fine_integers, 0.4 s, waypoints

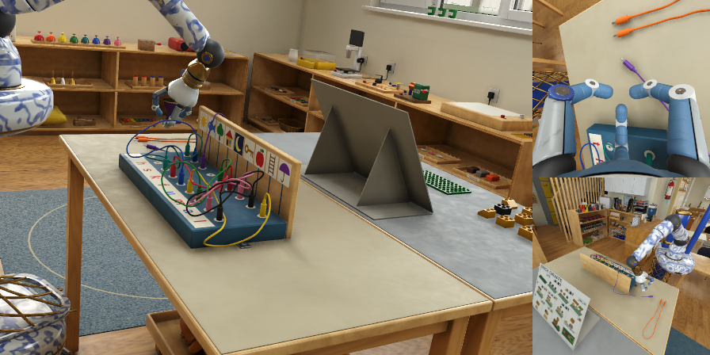R 450 -222 842, -12 54 -84, 41 -74 -53, 26, tips 0 -21 133, 18 11 132, -18 11 133. Base. Camera -654 -1544 1244, 73 61 -30, 66 -74 12
44975,-22232,84190,-24925,-5902,-108,2632,0,-2134,13280,1808,1054,13246,-1825,1083,13252,0,0,0

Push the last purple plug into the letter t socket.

45494,-20881,79359,-24643,-4223,1457,2727,0,-2130,13280,1848,1103,13259,-1820,1100,13224,12,35,1
